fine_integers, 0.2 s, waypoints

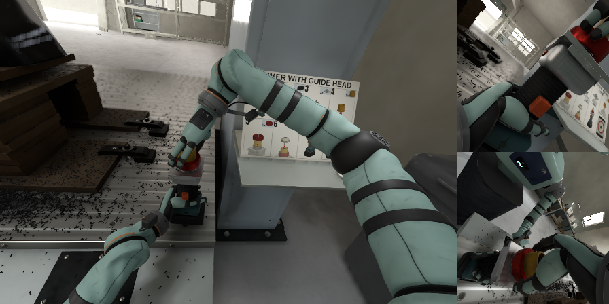R 559 -107 228, 24 20 -95, -65 76 0, 59, tips 12 3 105, 18 74 105, 4 74 106. L 561 -137 98, 0 -100 0, -100 0 1, 21, tips 10 -11 107, 21 -48 99, 4 -41 99. Base. Head -24 20. Camera 243 -39 484, 71 -38 -59, -39 -91 12
55922,-10740,22763,-9780,26663,1572,5862,1238,314,10475,1769,7424,10540,365,7448,10561,56080,-13730,9802,12086,-12051,12009,2117,1038,-1080,10655,2080,-4777,9938,416,-4137,9859,0,0,0,-4191,3495

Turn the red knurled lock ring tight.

55956,-10750,22759,-10154,26544,1642,4981,1274,891,10472,1771,7441,10535,365,6995,10559,56042,-13678,9864,12055,-12247,12156,592,1106,-2907,10576,1746,-3535,9412,416,-3215,9234,24,-5,2,-4186,3496
